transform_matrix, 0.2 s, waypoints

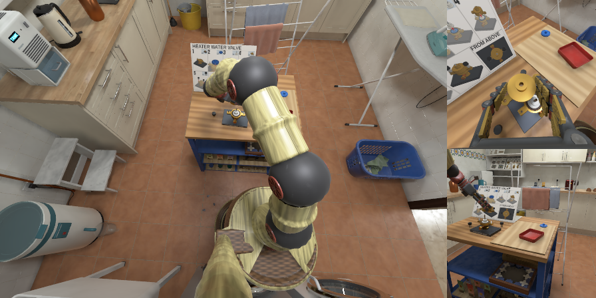R 726 123 166, 46 -44 -77, -68 -73 0, 66. Camera 38 194 956, 41 0 -91, 0 -100 0
matrix: 0.564 -0.683 0.465 0.726 -0.525 -0.731 -0.436 0.123 0.637 0.002 -0.771 0.166; gripper: 0.066

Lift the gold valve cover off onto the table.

matrix: 0.561 -0.679 0.474 0.781 -0.522 -0.735 -0.434 0.135 0.642 -0.004 -0.766 0.135; gripper: 0.055
